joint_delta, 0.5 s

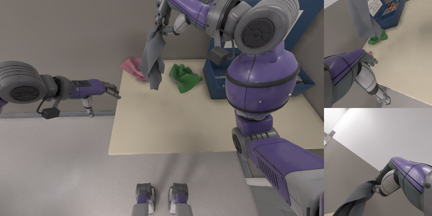R joints 58 14 -14 131 47 -70 -1, 496 5 1118, 47 53 -71, 47 53 71, 1, tips 16 35 124, 21 50 126, 6 52 126, -13 47 122. L joints 85 82 -78 131 69 -42 9, 397 215 893, 0 -1 -100, -72 70 0, 96, tips 16 10 123, 21 -105 125, 4 -105 125, -12 -105 122. Torso joints 422. Base. Head 0 60. Camera 156 0 1286, 50 0 -87, 0 -100 0

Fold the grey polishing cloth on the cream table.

R492539527465642527416499t503532485i498481491m499489494r500500500 L501480513461602527510471t499483501i500516501m500517500r500517500 B500500500
